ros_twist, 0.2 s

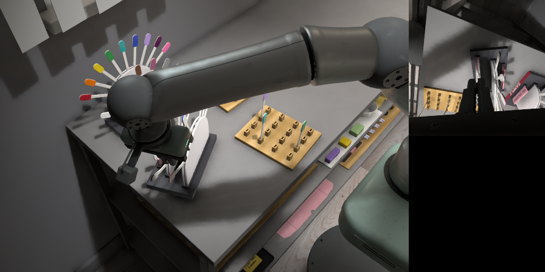R 403 459 205, 13 -27 -96, 90 44 -1, 3. Camera 21 716 793, 48 -44 -76, -71 -70 -4

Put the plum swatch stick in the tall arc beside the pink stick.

twist: {linear: {x: 0.008, y: -0.015, z: -0.018}, angular: {x: 0.00, y: 0.00, z: 0.00}}
gripper: {position: 0.000}
